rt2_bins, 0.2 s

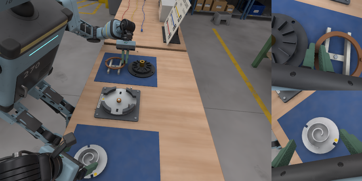R 466 -303 85, 14 60 -79, 97 -23 0, 100. L 410 303 41, 14 -65 -74, -98 -21 -1, 11. Camera 666 -481 606, -16 70 -70, 96 27 6

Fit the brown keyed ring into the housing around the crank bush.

0 128 128 128 128 128 128 23 132 119 151 128 128 128 255
